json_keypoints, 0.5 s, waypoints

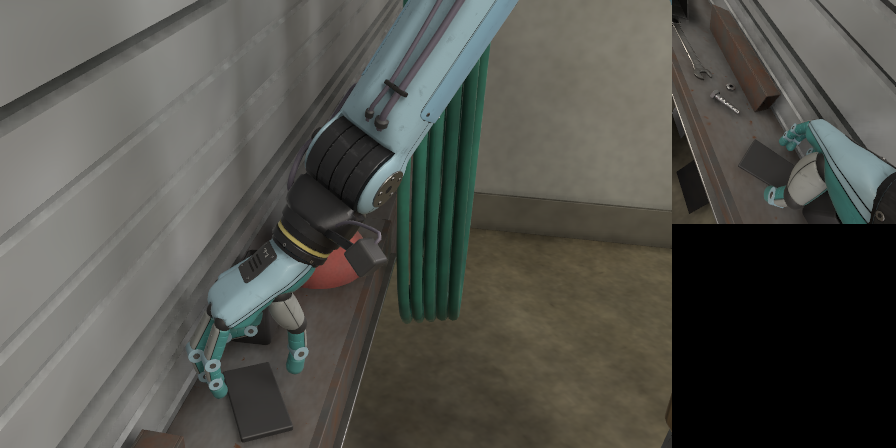R 635 -364 42, 0 1 -100, 100 -7 0, 63, tips 15 8 124, 24 86 126, 6 86 125, -10 40 66, -22 39 60. Camera 773 172 524, -34 -80 -49, -92 39 -1
{"arm": {"points": [635.2, -364.8, 162.0, 593.4, -361.1, 42.1, 676.4, -367.3, 41.8], "thumb": [15.3, 7.7, 124.2], "index": [23.7, 85.8, 125.6], "middle": [6.4, 85.9, 125.5], "ring": [-9.7, 39.8, 66.1], "little": [-21.6, 39.2, 59.5]}}

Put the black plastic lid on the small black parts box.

{"arm": {"points": [636.4, -363.4, 133.9, 594.6, -360.0, 14.0, 677.8, -366.2, 13.9], "thumb": [15.3, 7.9, 124.2], "index": [23.6, 86.1, 125.5], "middle": [6.4, 86.1, 125.5], "ring": [-9.7, 39.8, 66.2], "little": [-21.4, 39.2, 59.6]}}
